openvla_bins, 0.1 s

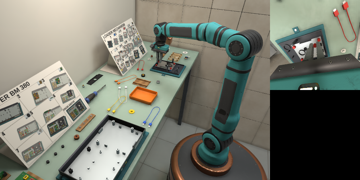R 170 -208 1455, 0 81 59, -85 -31 42, 11. Base. Camera 1613, 0 -81 -59

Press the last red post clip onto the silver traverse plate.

130 123 138 128 128 128 0 128 128 128
